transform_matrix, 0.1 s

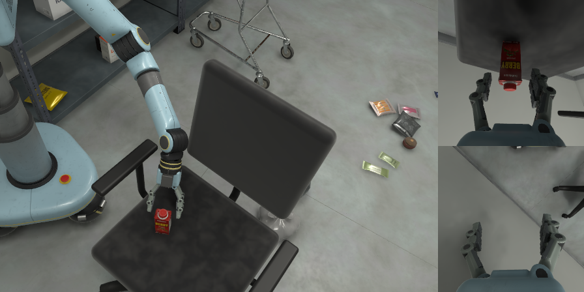R 506 -241 748, -5 0 -100, 0 100 0, 104. L 451 484 589, 54 -20 -82, 35 94 0, 74. Camera 954 409 1622, -56 23 -80, 24 96 12
right matrix: -0.999 0.000 -0.054 0.506 0.000 1.000 0.000 -0.241 0.054 0.000 -0.999 0.748; gripper: 0.104
left matrix: -0.764 0.350 0.542 0.451 0.287 0.937 -0.201 0.484 -0.578 0.001 -0.816 0.589; gripper: 0.074

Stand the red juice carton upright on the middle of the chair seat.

right matrix: -0.999 0.000 -0.054 0.506 0.000 1.000 0.001 -0.241 0.054 0.001 -0.999 0.747
left matrix: -0.766 0.339 0.546 0.466 0.280 0.941 -0.191 0.477 -0.578 0.007 -0.816 0.556
